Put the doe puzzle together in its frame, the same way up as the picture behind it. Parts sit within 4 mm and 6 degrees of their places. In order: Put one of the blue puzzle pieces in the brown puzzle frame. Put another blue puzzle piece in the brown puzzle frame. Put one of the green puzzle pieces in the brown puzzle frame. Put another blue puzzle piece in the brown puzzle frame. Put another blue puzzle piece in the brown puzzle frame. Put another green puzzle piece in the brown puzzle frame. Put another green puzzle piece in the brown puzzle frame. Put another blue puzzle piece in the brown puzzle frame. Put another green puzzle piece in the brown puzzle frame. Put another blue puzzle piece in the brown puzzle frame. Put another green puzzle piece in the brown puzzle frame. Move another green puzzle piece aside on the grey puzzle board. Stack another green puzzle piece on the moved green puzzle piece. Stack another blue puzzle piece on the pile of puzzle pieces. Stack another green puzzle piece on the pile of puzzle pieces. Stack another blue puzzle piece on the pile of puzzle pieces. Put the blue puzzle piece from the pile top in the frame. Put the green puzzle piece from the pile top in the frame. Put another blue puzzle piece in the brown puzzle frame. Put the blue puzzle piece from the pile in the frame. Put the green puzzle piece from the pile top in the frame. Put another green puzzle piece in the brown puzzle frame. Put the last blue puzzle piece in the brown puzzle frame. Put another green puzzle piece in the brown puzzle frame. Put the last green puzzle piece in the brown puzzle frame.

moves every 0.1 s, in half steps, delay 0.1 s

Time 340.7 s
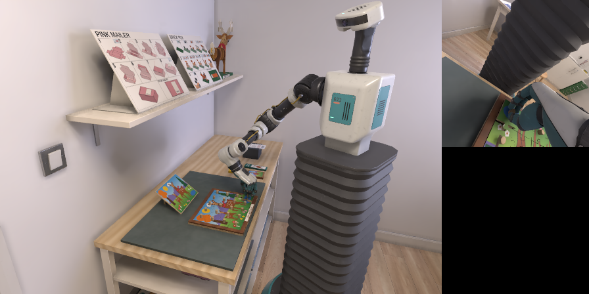C521 R538672543500600500594500465004t515538624i524557626m506557625r490542559l478540553e567597600

R493502498501494487500
R497504497
R499504496
hold
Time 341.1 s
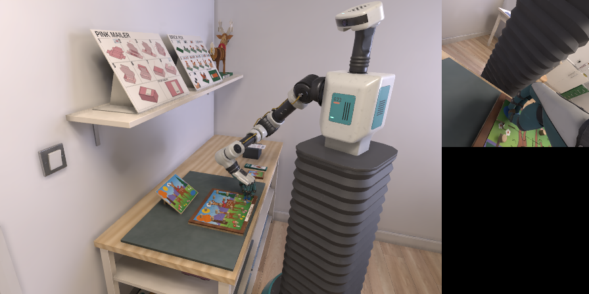C521 R538672543506600501594494468004t515538624i524557626m506557625r490542559l478540553e567601596

R499500498
R501500497
hold
R504498499
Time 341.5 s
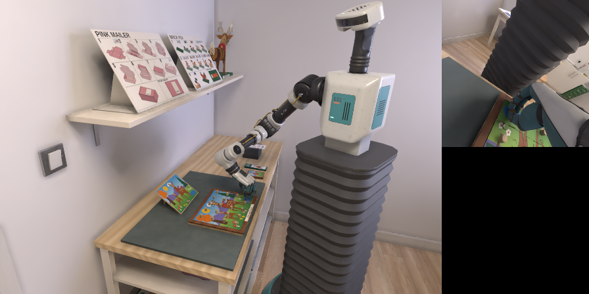C521 R538673543506600501594494468004t515538624i524557626m506557625r490542559l478540553e568602595

R503498501
R500498500
R497498499
R497498497
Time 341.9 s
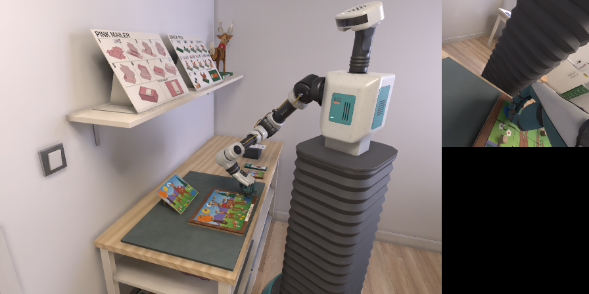C521 R538673543506600501594495468004t515538624i524557626m506557625r490542559l478540553e568602596

R500498496
R502498495
hold
R502502499
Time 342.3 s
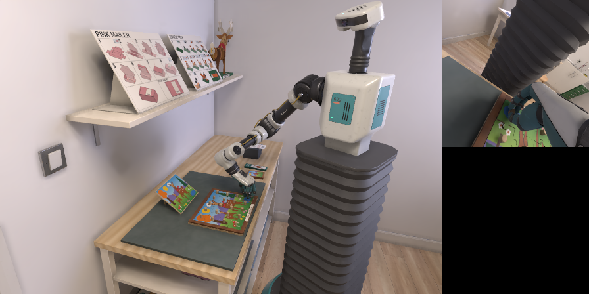C521 R538673543506600501594495467004t515538624i524557626m506557625r490542559l478540553e568603595

R500504500
R500504500
R501502497
hold
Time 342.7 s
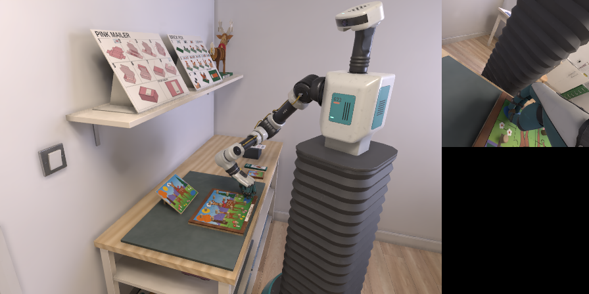C521 R538674543506600501594494467004t515538624i524557626m506557625r490542559l478540553e568603595

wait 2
Rt501503499i500498499m500499500
Rt500501500i500499500m500499500
Rt500498500i500502500m500502500
Rt500496500i500504500m500504500
Rt500491500i500508500m500509500r500500501l500500501
Rm500508500r500500503l501499502
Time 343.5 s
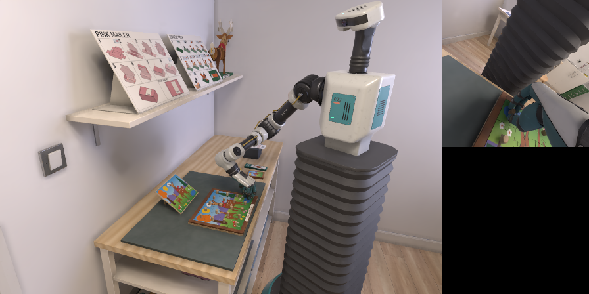C521 R538675543506600501594495468007t515536625i524558626m506558625r490542559l478540553e568604594

Rt500495500m500504500r500500504l501498503
Ri499501500l501498503
R499488498m500499500r500500502
R499472498r500500502l500500502
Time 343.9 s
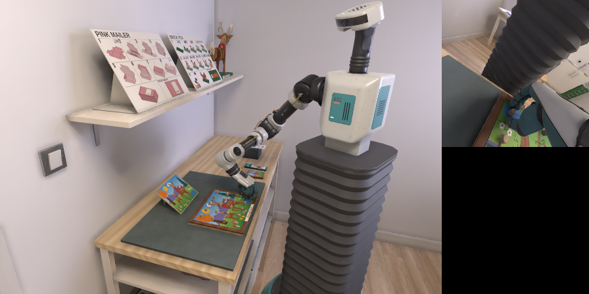C521 R538675543506600501594495467022t515529625i524565626m506565625r490541563l479539556e568604594

R487456505501500502500
R459450517500500504500r500500502
R436448528500500506500r500499501l500501501
R423448533498500507500r500499501
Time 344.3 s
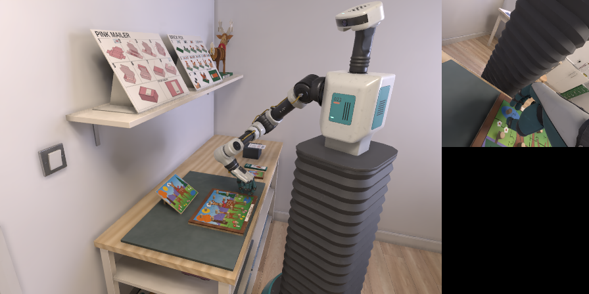C521 R536669544505600501594496468022t516528625i523565626m506565625r490541564l479538558e563596599

R425452532498500507500r500499501
R432460530
R445470523
R459482517
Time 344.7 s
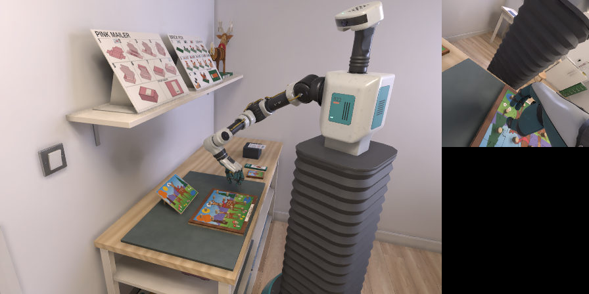C521 R520659551500600500595500468022t516528625i523565626m506565625r490540566l478539559e552583602

R476490509
R489496504
hold
hold
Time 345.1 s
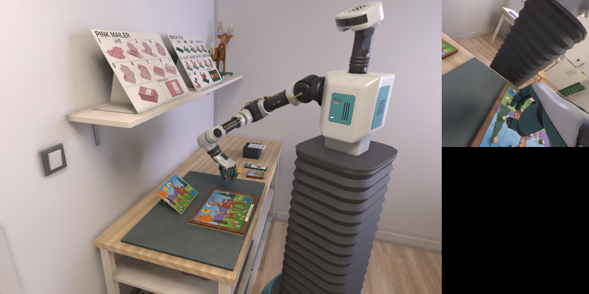C521 R514657554500600500595500468022t516528625i523565626m506565625r490540566l479539559e550583600

hold
hold
hold
hold
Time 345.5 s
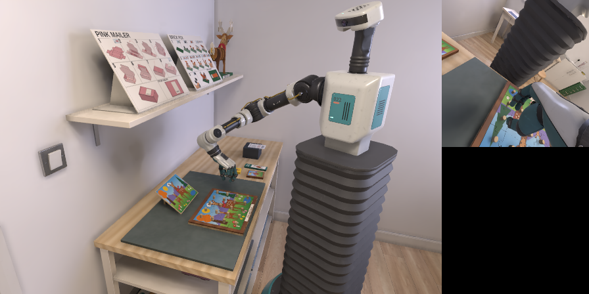C521 R514657554500600500595500468022t516528625i523565626m506565625r490540566l479539559e550583600

hold
hold
hold
hold
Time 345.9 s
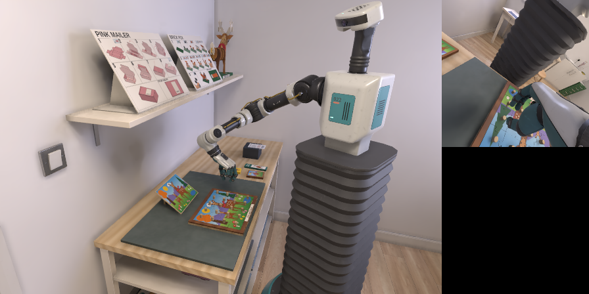C521 R514657554500600500595500468022t516528625i523565626m506565625r490540566l479539559e550583600

done
